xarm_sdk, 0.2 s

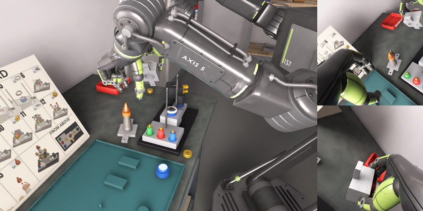R 536 -185 174, -7 -16 -98, 93 -36 -1, 48, tips 17 14 124, 25 83 125, 6 70 123, -10 43 56, -22 42 51. L 620 110 244, -15 -11 -98, -57 82 0, 44, tips 15 -17 124, 24 -76 125, 6 -76 126, -10 -41 66, -21 -39 59. Base. Camera 631 605 507, -13 -84 -53, -99 15 1
right.set_servo_cartesian([536.2, -185.3, 174.0, -179.7, 10.0, 69.2])
right.set_gripper_position(421)
right.move_thumb(16.9, 13.7, 124.2)
right.move_index(24.6, 82.7, 125.4)
right.move_middle(5.6, 70.0, 123.1)
right.move_ring(-10.4, 42.5, 55.9)
right.move_little(-22.0, 41.7, 51.0)
left.set_servo_cartesian([620.4, 110.2, 243.6, -179.9, -10.4, -145.0])
left.set_gripper_position(392)
left.move_thumb(15.1, -17.0, 124.4)
left.move_index(23.9, -76.0, 125.3)
left.move_middle(6.0, -76.4, 125.7)
left.move_ring(-9.5, -40.6, 65.9)
left.move_little(-21.1, -38.7, 59.4)
base.move(0.0, 0.0, 0.0)

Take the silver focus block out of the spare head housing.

right.set_servo_cartesian([553.6, -195.7, 125.8, -180.2, 10.1, 71.6])
right.set_gripper_position(289)
right.move_thumb(18.3, 37.2, 119.7)
right.move_index(22.6, 65.7, 122.9)
right.move_middle(6.0, 64.1, 121.4)
right.move_ring(-10.1, 42.2, 56.1)
right.move_little(-21.6, 41.6, 51.2)
left.set_servo_cartesian([619.9, 110.4, 243.9, -179.8, -10.5, -145.1])
left.move_thumb(15.2, -16.5, 124.6)
left.move_ring(-9.5, -40.6, 66.1)
left.move_little(-20.8, -38.8, 59.5)
base.move(-0.1, 0.2, 0.0)
